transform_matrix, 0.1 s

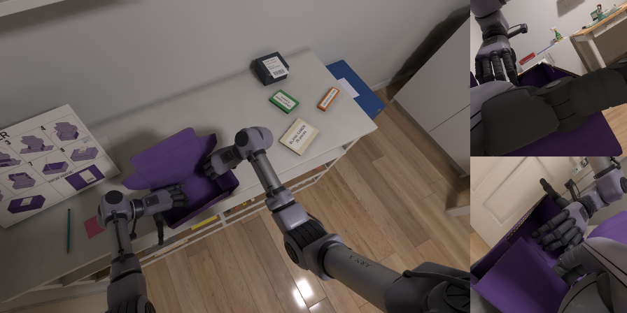R 517 -105 872, 22 16 -96, -9 99 14, 45, tips 16 14 124, 23 74 124, 5 74 125, -14 82 122, -34 76 107. L 467 87 823, -10 -36 -93, -5 93 -36, 70, tips 120 4 40, 24 -80 126, 5 -82 122, -14 -81 120, -42 -113 95. Base. Camera 216 -26 1663, 38 -18 -91, -42 -91 0
right matrix: -0.970 -0.094 0.224 0.517 -0.059 0.986 0.158 -0.105 -0.236 0.140 -0.962 0.872; gripper: 0.045; thumb: 0.016 0.014 0.124; index: 0.023 0.074 0.124; middle: 0.005 0.074 0.125; ring: -0.014 0.082 0.122; little: -0.034 0.076 0.107
left matrix: -0.994 -0.046 -0.098 0.467 -0.007 0.931 -0.365 0.087 0.108 -0.362 -0.926 0.823; gripper: 0.070; thumb: 0.120 0.004 0.040; index: 0.024 -0.080 0.126; middle: 0.005 -0.082 0.122; ring: -0.014 -0.081 0.120; little: -0.042 -0.113 0.095
base: 0.000 0.000 0.000

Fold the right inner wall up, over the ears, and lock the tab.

right matrix: -0.998 -0.068 0.003 0.498 -0.067 0.994 0.091 -0.106 -0.009 0.090 -0.996 0.845; gripper: 0.031; thumb: 0.017 0.040 0.119; index: 0.022 0.064 0.123; middle: 0.005 0.068 0.124; ring: -0.014 0.079 0.121; little: -0.033 0.072 0.109
left matrix: -0.992 -0.054 -0.116 0.461 -0.010 0.938 -0.346 0.088 0.127 -0.342 -0.931 0.816; middle: 0.005 -0.082 0.123; ring: -0.014 -0.080 0.122; little: -0.042 -0.115 0.094
base: 0.000 0.000 0.001
